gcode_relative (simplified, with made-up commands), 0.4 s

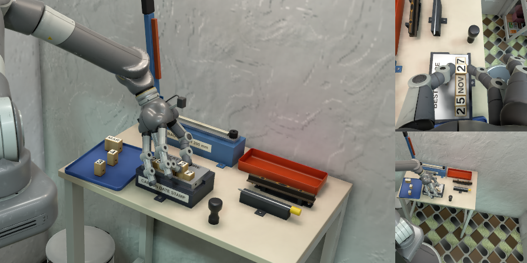R 584 65 106, 15 -61 -78, -96 -28 3, 21, tips 0 -23 175, 30 95 175, 0 21 178, -30 95 175. Base. Camera -291 -956 903, 59 66 -46, 76 -64 7

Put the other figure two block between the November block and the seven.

G91 G1 X0.5 Y0.5 Z-7.2 A0.0 B0.0 C0.0 S5.7
